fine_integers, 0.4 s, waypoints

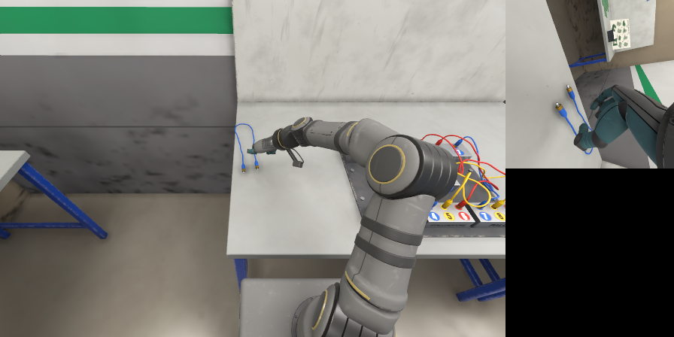R 569 128 75, 50 3 -86, -2 100 2, 18, tips 14 18 91, 14 61 91, 6 37 62. Base. Head 0 50. Camera 17 159 652, 64 0 -77, 0 -100 0
56943,12809,7543,-198,26138,324,1835,1377,1801,9088,1377,6107,9118,561,3685,6238,0,0,0,8,8731

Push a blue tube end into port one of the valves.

58433,14505,4186,-1696,27505,368,1852,1408,1737,9082,1365,6099,9119,514,3683,6282,-10,5,0,-1,8726
